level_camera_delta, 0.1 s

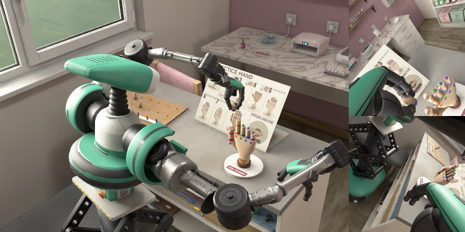R 337 862 914, 1 100 1, -70 0 71, 65, tips 15 7 124, 24 87 126, 7 87 125, -10 41 66, -21 39 60. L 194 766 1299, 0 100 0, -92 1 -40, 10, tips 14 -32 124, 24 -57 126, 7 -57 125, -10 -43 56, -22 -42 51. Base. Camera 1037, -3 52 85, 100 5 0

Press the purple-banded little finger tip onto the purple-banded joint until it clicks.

R500500500500500500501t500500500i500500500m500500500l500501499 L541486461501486499490t502487496i498508497m500505498r499500501l500500500 B500500500
